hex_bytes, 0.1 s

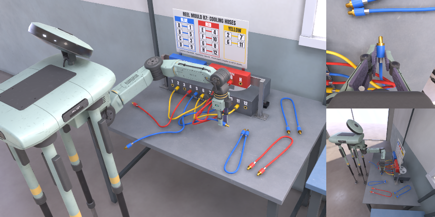R 161 1112 1340, 1 100 -1, -54 0 -84, 16. Base. Camera 1210, -7 60 80, 99 11 0

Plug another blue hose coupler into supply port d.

83E85379580983C763FF2800800800
